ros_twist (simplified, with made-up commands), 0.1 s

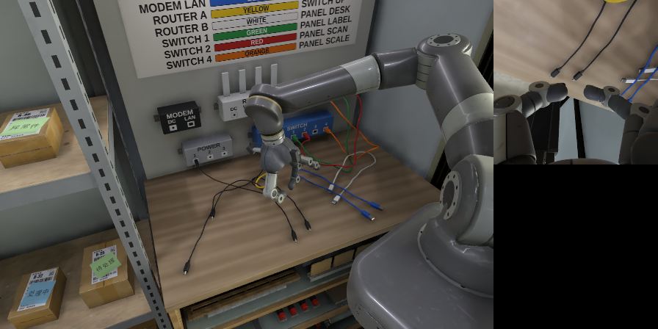R 498 -17 120, -19 -15 -97, 29 -95 9, 22, tips 0 -24 158, 30 125 157, 0 21 160, -30 124 157. Base. Camera 2 438 711, 68 -44 -59, -56 -82 -4

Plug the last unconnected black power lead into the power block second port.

twist: {linear: {x: -0.148, y: -0.066, z: -0.114}, angular: {x: 0.02, y: -0.20, z: -1.40}}
gripper: {position: 0.022}
thumb: {thumb_x: 0.000, thumb_y: 0.000, thumb_z: 0.000}
index: {index_x: 0.000, index_y: 0.000, index_z: 0.000}
middle: {middle_x: 0.000, middle_y: 0.000, middle_z: 0.000}
ring: {ring_x: 0.000, ring_y: 0.000, ring_z: 0.000}
cmd_vel: {linear: {x: 0.000, y: 0.000}, angular: {z: 0.00}}
